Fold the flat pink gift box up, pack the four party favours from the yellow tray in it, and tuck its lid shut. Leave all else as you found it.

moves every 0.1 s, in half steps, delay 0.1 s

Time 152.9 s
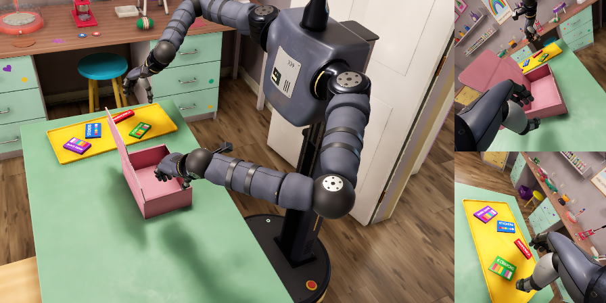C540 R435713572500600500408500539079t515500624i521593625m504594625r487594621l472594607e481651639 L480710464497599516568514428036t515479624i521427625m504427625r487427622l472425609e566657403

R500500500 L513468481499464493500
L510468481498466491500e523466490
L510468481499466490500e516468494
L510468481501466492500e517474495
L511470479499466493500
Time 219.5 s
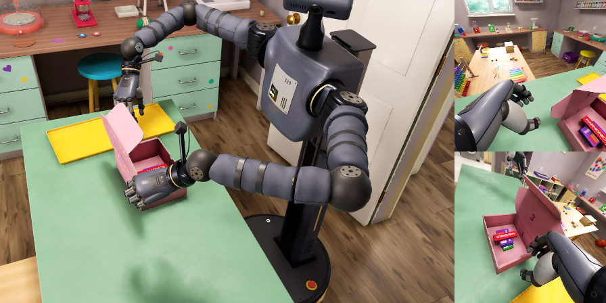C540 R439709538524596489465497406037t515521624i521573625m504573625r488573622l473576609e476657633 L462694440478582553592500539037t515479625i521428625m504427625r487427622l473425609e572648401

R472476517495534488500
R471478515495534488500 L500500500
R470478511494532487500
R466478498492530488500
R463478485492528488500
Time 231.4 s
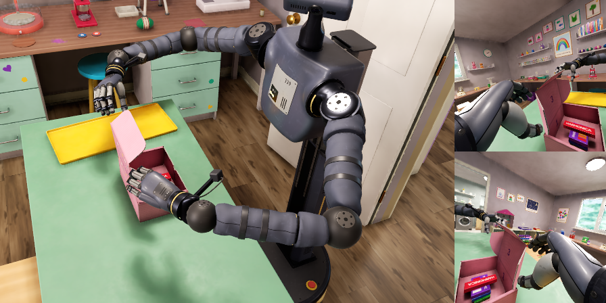C540 R427695524530566431467439428064t515507625i521586626m504586626r488587622l473589609e477683627 L464696446466566568577560480063t515492624i521414626m504414625r487413622l472411609e576683404

R496482495479474518500e491548444 L494482500498526528500e460550530
R498482494479476518500e488538441 L493482501498526528500
R499482493480476520500e486528438 L493482501498524528500
R498484494482478519500e484514442 L494482502498522525500e454520527
R498486494485482513500 L497486503499518520500e460520524
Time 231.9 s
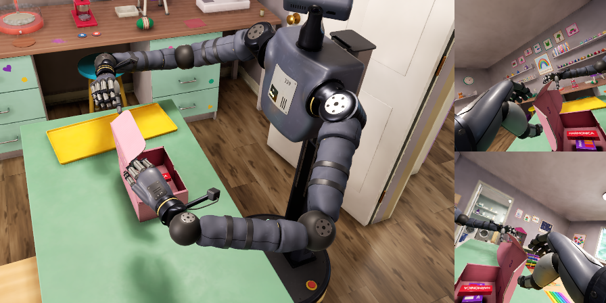C540 R427691523536558426495423437064t515507625i521586626m504586626r488587622l473589609e474694613 L462691447467558574552577463063t515492624i521414626m504414625r487413622l472411609e565694411

R500490497492488507500 L497492503499510511500
R500496500497496503500
hold
hold
hold
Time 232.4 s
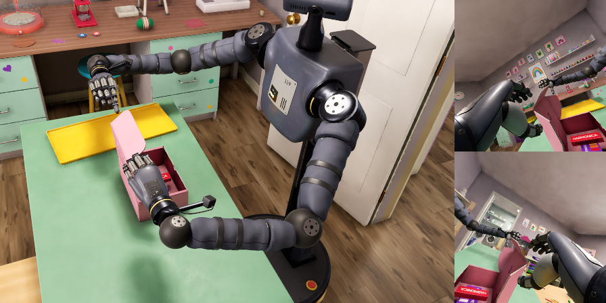C540 R426689522538555426506418443064t515507625i521586626m504586626r488587622l473589609e472694606 L462689447468555577541581459063t515492624i521414626m504414625r487413622l472411609e560696414

hold
hold
R500502500 L498500501
hold
hold
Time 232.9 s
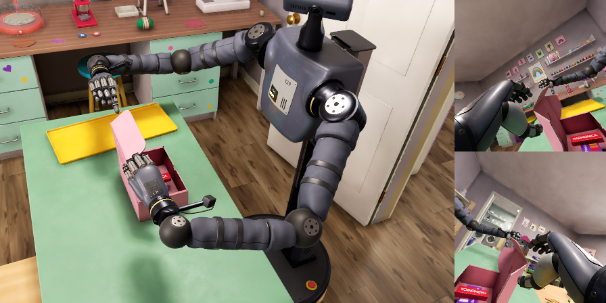C540 R426689522538555426506418443064t515507625i521586626m504586626r488587622l473589609e472694606 L462689447468555577541581459063t515492624i521414626m504414625r487413622l472411609e560696414

R500500497 L498500501
R505504488 L494502511
R510508478 L487506525
R515512463 L480510541
R520514453 L475514551
R522512452 L474514552
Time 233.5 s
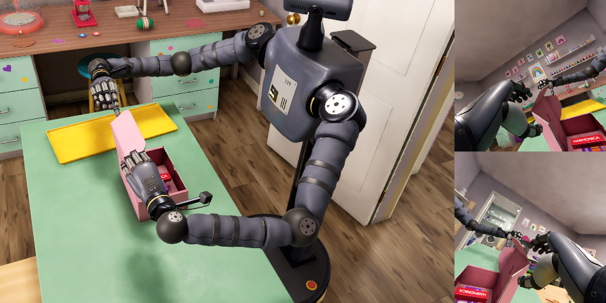C540 R428691517538555426506418443064t515507625i521586626m504586626r488587622l473589609e472696604 L459690452468555577541581459063t515492624i521414626m504414625r487413622l472411609e558698416

R520510459 L477512547
R518508463 L479508543e482504513
R517508464t500501500 L480508538e485502510
R513506470 L485506532
R511508479 L490508525i500499500
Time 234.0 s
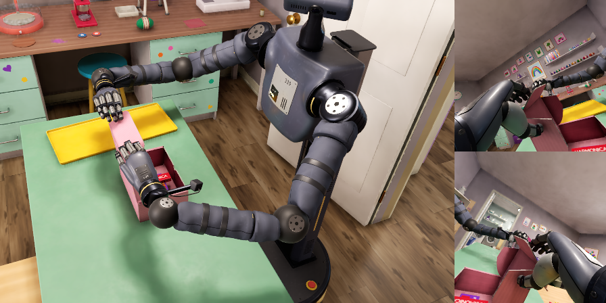C540 R433693506538555426506418443064t516507625i521586626m504586626r488587622l473589609e472699600 L453693464468555577541581459063t516493624i521414626m504414625r487413622l472411609e553700420

R519514494498500501500e508508512 L507516520500500503500
R529520506498500504500 L523522520498500504500
R536522514497500508500 L533522519497500508500
R534520515494500511500t499498500 L534518518495500512500t499502501
R532518515492500512500 L532518515493500514500i499502500
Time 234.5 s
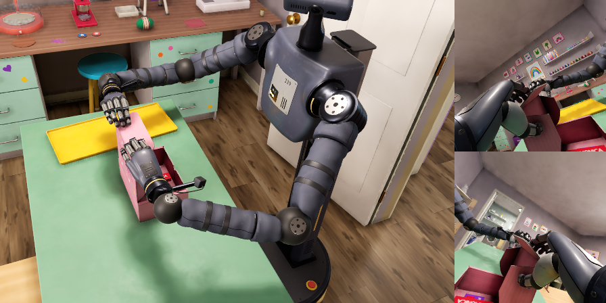C540 R439696505536555425509418443062t515509625i521587626m504586626r488587622l473589609e475702604 L456696470466555576538582457063t515491624i521412625m504414625r487413622l472411609e556703421

R532516515493500514500t500497500 L532516515493500514500t500502500
R532518515493500514500 L532518515495500512500i500501500
R529518515494498511500i499498500 L530520513495500512500t501498500i500502500m500501500r500505500l500505500
R518514508495498507500 L518514508497500508500t502494500i500503500m500502500
Rt502499500 Lt502493500i500504500m500503500r500505500l500505500
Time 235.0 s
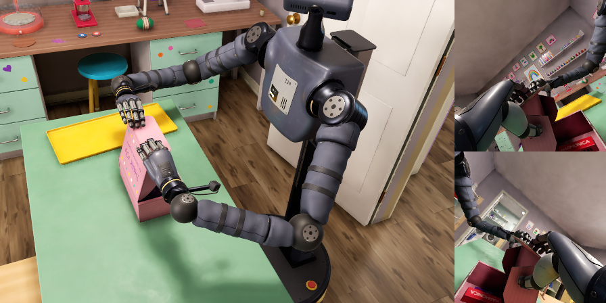C540 R448700509530555422519416449065t514507624i521587626m504586626r488587622l473589609e482707611 L464700474459555573528583453065t514493624i521413625m504414625r487414622l472413609e565709421

R500502500 L500504500
Lt502494500i500505500m500504499r500503500l500502500e502496496
Lr500501500l500502500
Rt502500500 Lt503497500i499503500
Rt502501500i501500500 Lt503498500m500503500
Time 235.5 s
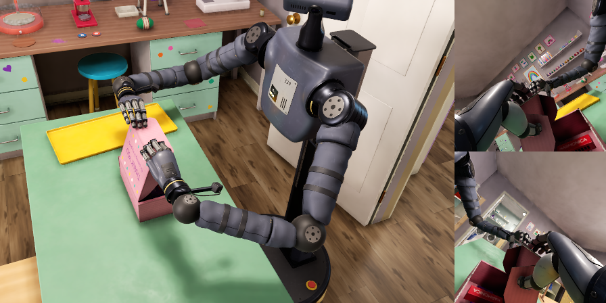C540 R448701510530554422520416449065t515506624i520586626m504586626r488587622l473589609e482708611 L465701474458555572527584452060t513490624i521415625m504415625r487419622l472418609e566709420

Lt503499500i500502500
R507506502500500503500 L507506502500500503500i500501500m500502500
R518514505497500508500t501502500 L517514507497500508500t502499500
R526522509494500511500e520510520 L525522510494500511500t501499500
R529526512492500512500i499500500 L527528513494500511500t501500500
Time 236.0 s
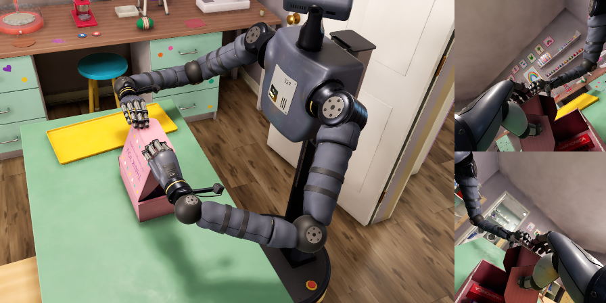C540 R450702510528555421523416450065t515506624i521586626m504587626r488587622l473589609e484709612 L467702475457554572524584451061t514491624i521414625m504415625r487419622l472419609e568710421

R528528510493500514500 L527530513495500512500
R525530510495500512500t502502500 L526532512493498514500r500500499
R525532510495500512500m499499499 L523534511493498514500
R524534509493500514500t503502500 L522536510494500511500
R521532511502502514500 L522534507488498505500r501500500
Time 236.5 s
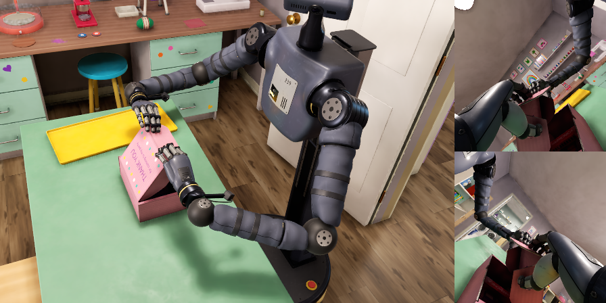C540 R457709514521553418533417455065t514507624i521587626m504588625r488587622l473589609e490712617 L474709478450553568514583446063t514493624i521415625m505414625r487416621l472419609e576715423

R519528515516504515500m499497500 L525532502478496496500
R517526520527506516500 L527530500471494488500e528460459
R519526518533508513500 L525528502467492484500r500501500
R516526515533510513500m500495501r500499499e494456545 L521530503469492482500r500501500
R513528512532508512500t500502501m500494500e490456538 L518530503470492484500
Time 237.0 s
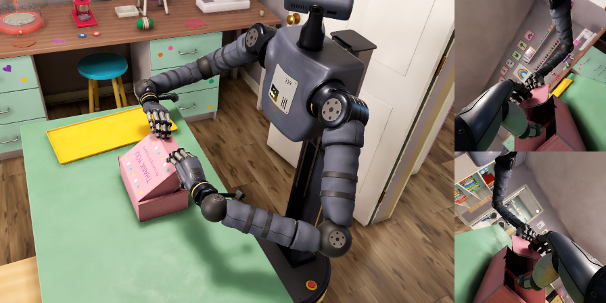C540 R463717518510567426542430442066t517507624i521586626m504589625r488588622l473589609e493709627 L481717480450567555518570431064t515493624i521415625m505412626r488414621l472419609e583709417

R509530511528508510500t498500500m499493500 L516530500473492484500t500501500i500498500m499502500r500499500l500493500
R507530508525508510500t498499500 L513530499477492486500
R500508503519506507500r500500501 L503510497481494490500
R490476498514504504500m499494500 L493476495486496493500l500498500
R479452492508502503500 L481452490493498495500
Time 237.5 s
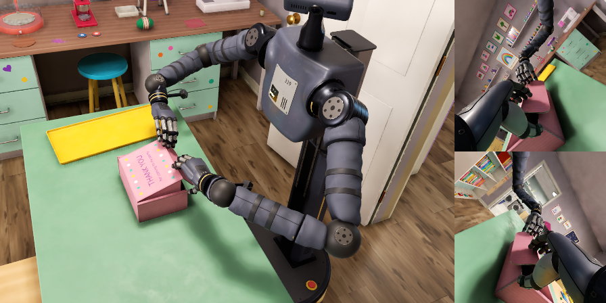C540 R466723522499583444544450426064t515508624i521586626m504586625r488587621l473589609e491700633 L486724480456583534530550418064t515493624i521414625m504413625r488413621l472412609e583700410

R471442488m500497500 L474444488
R467440484502500496500m500499500 L468440485502500496500
R462440480505500490500m500501500 L463438482503500492500
R461442489505500490500m501503500 L468442475503500492500
R466446503m501503500 L482446470t500498500i500501500m500501500r500501500l500501500e479472492
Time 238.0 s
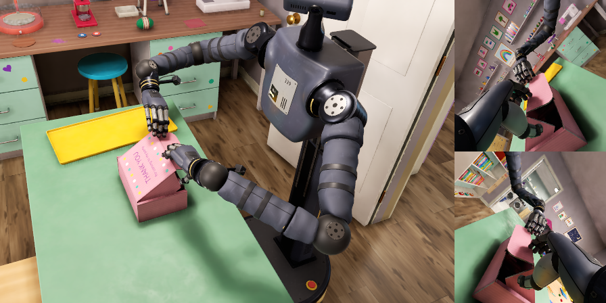C540 R458709518500585448543453423062t515507624i521586626m503582625r488587622l473589609e483696627 L479709476460586532533546418064t515493624i521414625m504414625r488413621l472411609e574694409

R474462510502502499500t500492500i500508500m500511500r500508500l500506498 L496462477502496499500t500495500i500505500m500505500r500505500l500505500
R480482504506506498500t500483500i501516500m500518500r500514499l500513495 L502480487503492497500
R473500497512510495500t500482499i500515500m500520500r500516500l499514493 L505494496505486493500t500494500i500503500m500502500
R461508492516516491500i500509499l500508496e480482483 L503498495504478489500t501483498i500508499m500504499
R450512488520520490500i500504499r500507500l499505497e476478476 L503500492505474488500t500499500i500501500m500501500
